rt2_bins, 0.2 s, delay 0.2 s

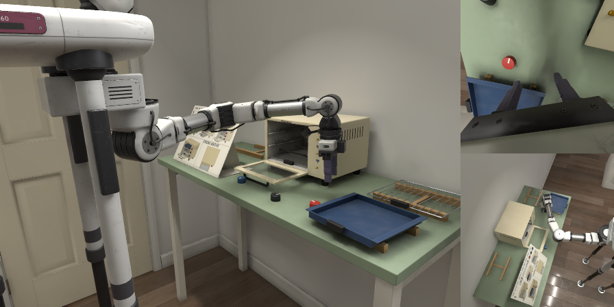R 787 -210 94, 2 -5 -100, 90 43 0, 66. Base. Camera -22 -829 430, 54 80 -25, 82 -57 -4

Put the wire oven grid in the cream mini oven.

0 141 87 122 116 117 189 103 128 128 128
